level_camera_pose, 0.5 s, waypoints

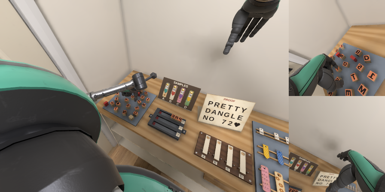R 281 165 376, 0 100 0, 60 0 80, 96, tips 15 -12 123, 21 106 124, 4 106 125, -13 107 122, -28 104 102. L -87 506 450, -2 100 -1, 64 0 -77, 25, tips 15 -19 124, 15 -75 125, 7 -43 74, -10 -40 66, -21 -39 59. Base. Head 37 46. Camera 1390, -2 74 67, 100 3 0
R570541344500600500560500580096t500500500i500500500m500500500r500500500l500500500 L478627363498600499564500423025t500500500i500500500m500500500r500500500l500500500 B500500500 E500500

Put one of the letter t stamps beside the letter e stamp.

L467631368501600501580500440025t500501500
